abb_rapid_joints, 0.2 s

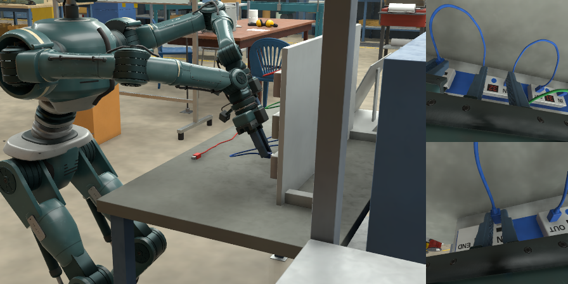R joints 93 -8 -107 57 -104 65 -108, 600 89 89, 47 1 -88, 0 100 1, 15. L joints 117 48 -124 112 -106 58 -111, 523 224 139, 48 1 -88, 0 100 1, 34. Torso joints 311. Base. Camera 1147 -1250 555, -45 85 -29, 88 47 0
T_ROB_R: MoveAbsJ [93.2,-8.0,-107.4,57.4,-104.5,65.4,-107.7], vmax, fine, tool0;
T_ROB_R: g_MoveTo 14.7;
T_ROB_L: MoveAbsJ [116.8,48.2,-124.4,112.1,-106.3,58.3,-111.0], vmax, fine, tool0;
T_ROB_L: g_MoveTo 33.8;
Set_torso [310.5];
Set_base [0.0,0.0,0.0];

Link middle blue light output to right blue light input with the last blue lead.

T_ROB_R: MoveAbsJ [92.6,-8.8,-107.4,53.5,-104.1,64.8,-111.4], vmax, fine, tool0;
T_ROB_R: g_MoveTo 0.0;
T_ROB_L: MoveAbsJ [116.8,48.2,-124.3,112.0,-106.3,58.3,-111.0], vmax, fine, tool0;
Set_base [0.2,0.0,0.0];
